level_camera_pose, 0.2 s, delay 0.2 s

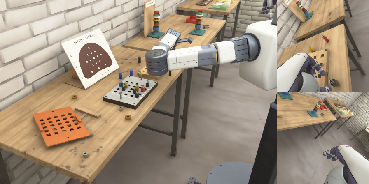R 772 398 1666, 0 100 0, 2 0 100, 96, tips 15 -12 123, 21 106 124, 4 106 125, -13 107 122, -28 104 102. L 191 645 1498, 0 100 0, 5 0 -100, 13, tips 15 -27 125, 15 -67 126, 6 -43 74, -10 -40 66, -21 -39 59. Base. Camera 726, 0 49 87, 100 0 0
R693600667500600500502500600096t500500500i500500500m500500500r500500500l500500500 L548661624500600500505500400013t500500500i500500500m500500500r500500500l500500500 B500500500

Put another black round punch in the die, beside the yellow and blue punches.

R693600666 L548664625500600500504500400013i499500500
